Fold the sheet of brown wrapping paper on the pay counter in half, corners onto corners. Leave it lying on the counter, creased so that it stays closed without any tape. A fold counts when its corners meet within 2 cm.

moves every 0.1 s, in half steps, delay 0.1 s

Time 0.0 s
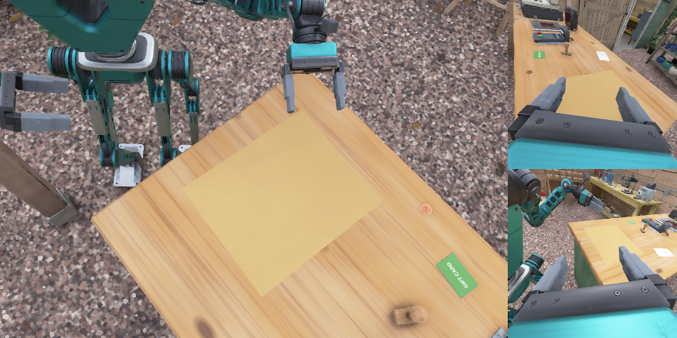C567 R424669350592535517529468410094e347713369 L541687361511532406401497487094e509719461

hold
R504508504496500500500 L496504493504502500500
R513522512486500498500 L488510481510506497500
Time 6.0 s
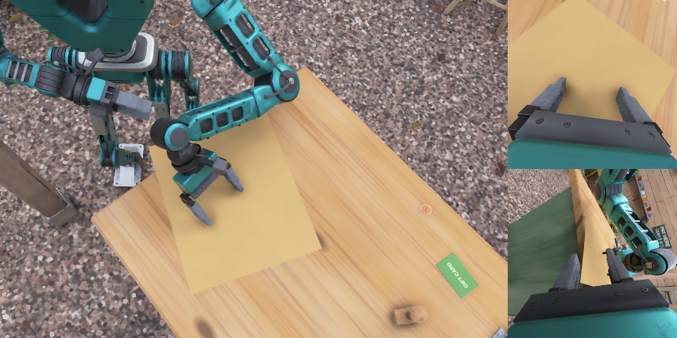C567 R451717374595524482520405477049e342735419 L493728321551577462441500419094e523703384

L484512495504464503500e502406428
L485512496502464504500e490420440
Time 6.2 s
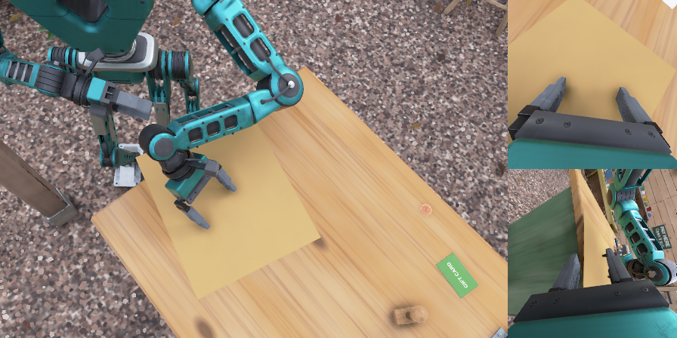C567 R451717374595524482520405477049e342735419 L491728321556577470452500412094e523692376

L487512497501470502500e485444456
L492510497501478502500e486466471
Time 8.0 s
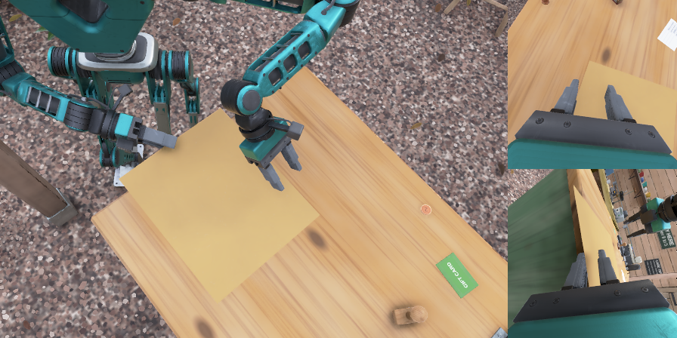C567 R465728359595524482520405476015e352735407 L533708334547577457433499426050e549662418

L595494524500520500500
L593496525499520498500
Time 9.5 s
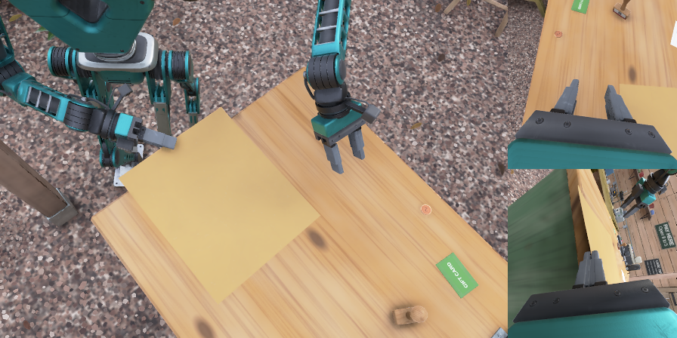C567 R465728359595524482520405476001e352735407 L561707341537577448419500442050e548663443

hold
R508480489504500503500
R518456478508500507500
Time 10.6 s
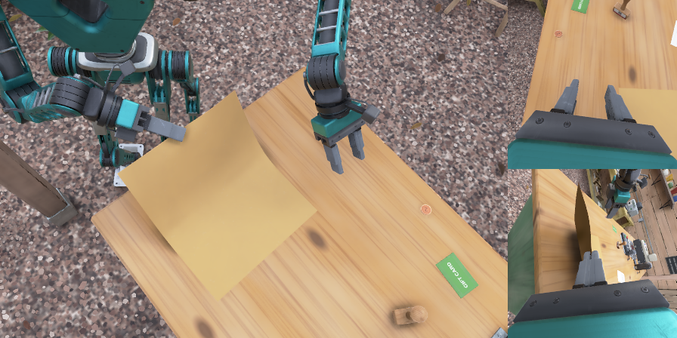C567 R473689348589544489536416458001e378716374 L561707341537577448419500442050e548663443

R483400520513500512500e502406419
R476402528514500511500e501404430
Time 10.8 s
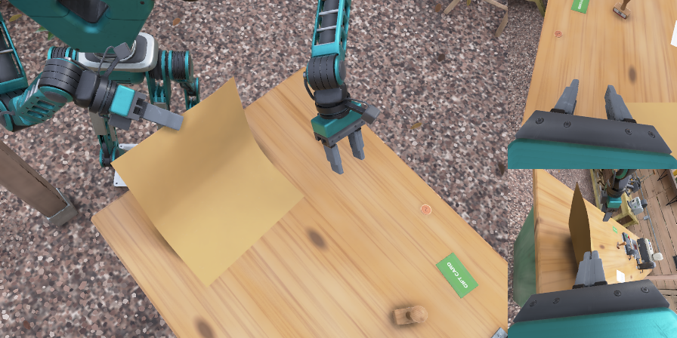C567 R472678350587548491539420454001e379706364 L561707341537577448419500442050e548663443

R469406536512498510500e492404439
R463410543508498507500e492412453
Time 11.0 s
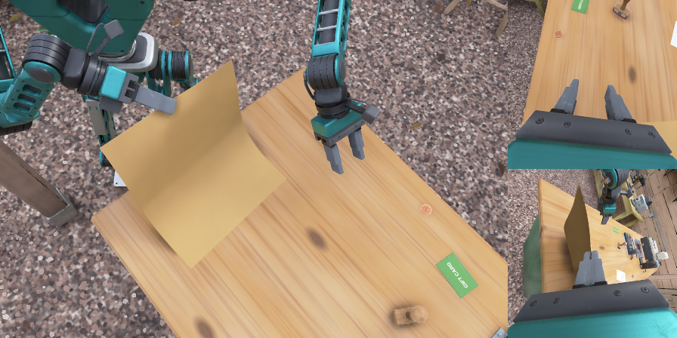C567 R469667354585552494543424450001e378695357 L561707341537577448419499442050e548663443

R455416549507500505500e486414462
R455426552507500505500e479416468
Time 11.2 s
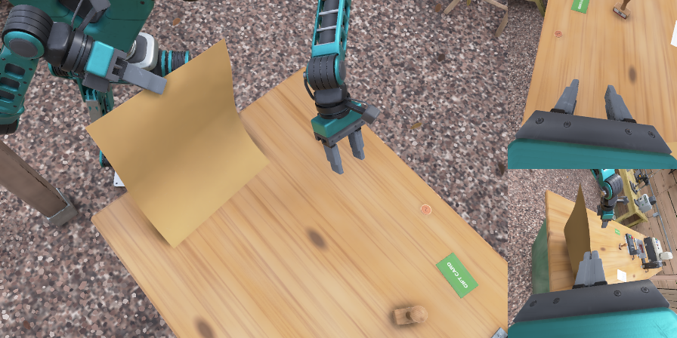C567 R464657359584554495545427448001e377686353 L561707341537577448419500442050e548663443

R466452539508500507500e482434478
R485480519511500508500e487460488
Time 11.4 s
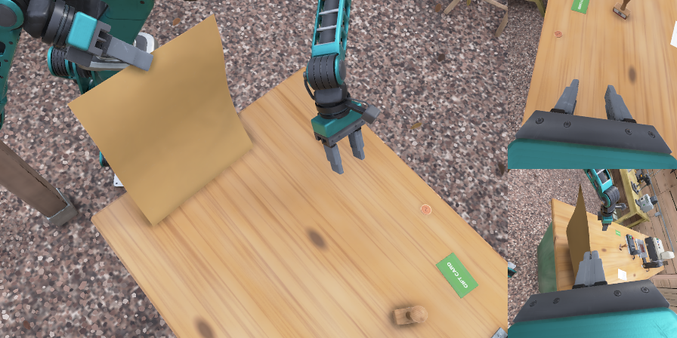C567 R459650364583556496546429447001e374678351 L561707341537577448419500442050e548663443

R520510478508500507500
R551530441504500504500
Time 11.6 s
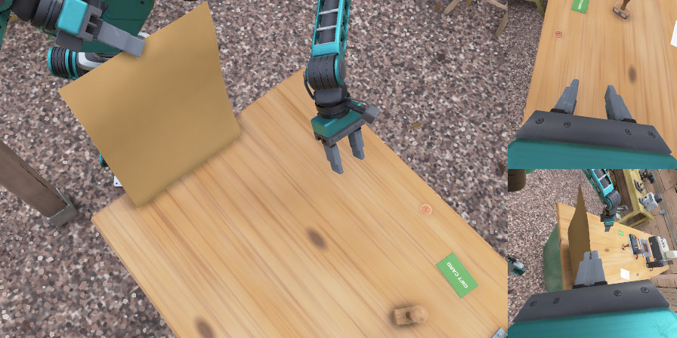C567 R459649365581559499548433444001e374676350 L561707341537577448419499442050e548662443

R567524424
R571510419 L500500500
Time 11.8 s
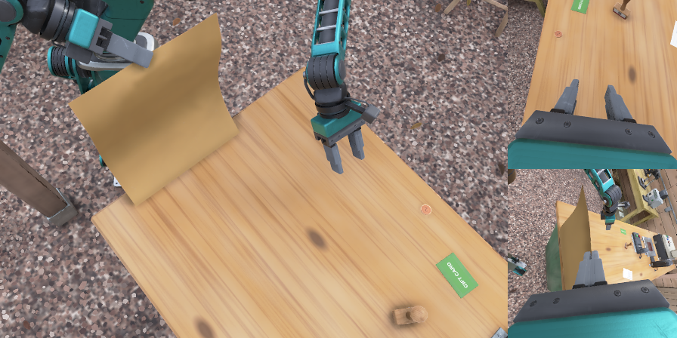C567 R465652357580560500549435443001e377676351 L561707341537577448419500442050e548663443

R571504419499500498500
R572502417e530454501
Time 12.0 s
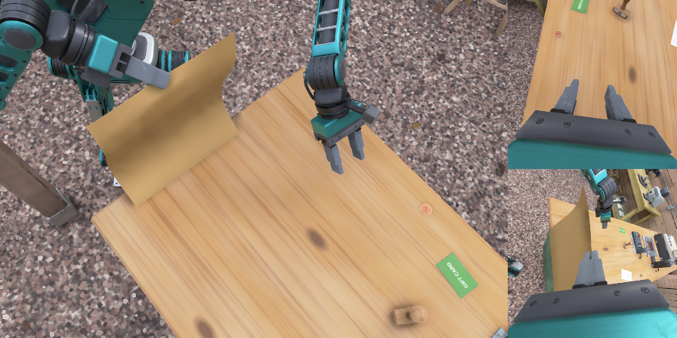C567 R473653349580561500550435443001e381673351 L561707341537577448419500442050e548663443

R572504417e524436499
R572506417496500497500e530436505
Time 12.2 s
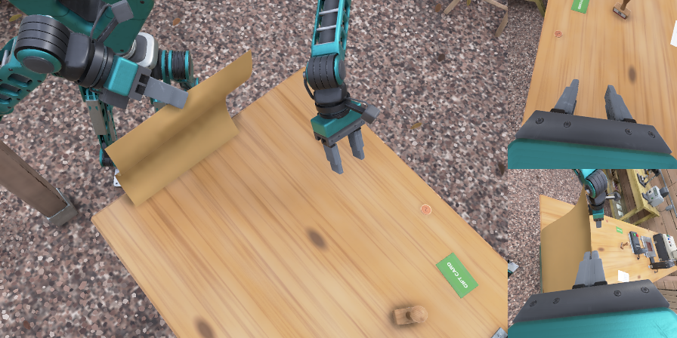C567 R481653340580561501550435443001e383666351 L561707341537577448419500442050e548663443

R570516417495500494500e538448512 Le502496499
R568528421491502491500e539460516
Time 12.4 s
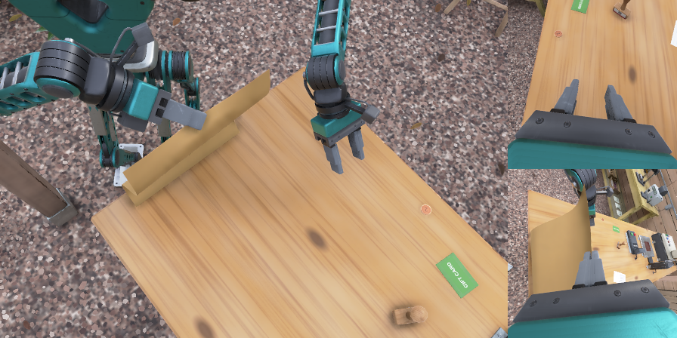C567 R489654331580560500550434444001e388660353 L561707341537577448419500442050e548662443

R554554435488502490500e530496514
R539580453485502488500
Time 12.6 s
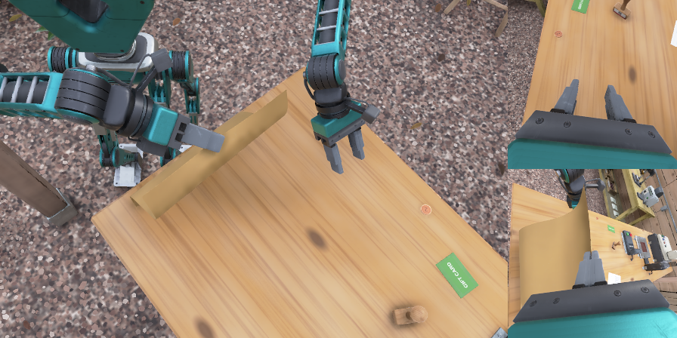C567 R496658323582557498547431446001e392658354 L561707341537577448419500442050e548663443

R522598473484500486500
R509604487484500486500
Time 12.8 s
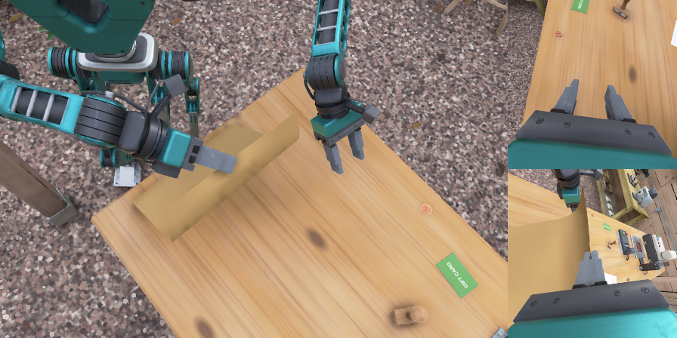C567 R500668318585553494543425449001e391666354 L561707341537577448419499442050e548663443

R500604500485500488500
R494600510485500488500
